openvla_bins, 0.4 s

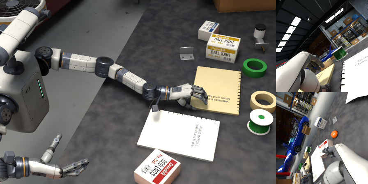R -208 181 1087, 62 -56 56, 73 67 -14, 96, tips 15 -12 123, 21 106 124, 4 106 125, -13 107 122, -28 104 102. L 262 55 1471, 77 53 35, -63 52 58, 46, tips 16 -16 124, 21 -77 125, 4 -77 125, -12 -78 122, -27 -80 109. Camera 1066, -3 -74 -67

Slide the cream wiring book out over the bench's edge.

128 128 128 128 128 128 255 128 128 128 128 128 128 128 128 128 128 128 128 128 128 128 125 126 130 128 128 127 132 128 128 128 128 128 128 128 128 128 128 128 128 128 128 128
